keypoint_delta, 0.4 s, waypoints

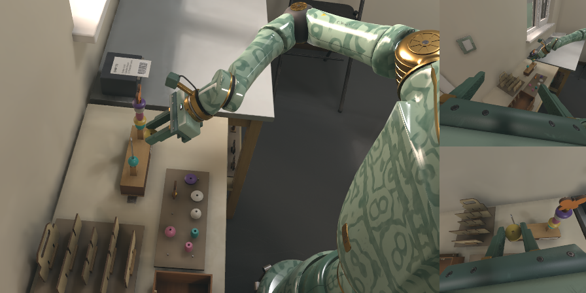R -68 735 587, -74 67 -7, -10 -1 100, 32. L 125 466 85, -60 34 72, 80 34 50, 110. Camera 953, 10 79 60, 99 -12 0

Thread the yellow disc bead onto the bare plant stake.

R487490498499499506501499494 L500500500
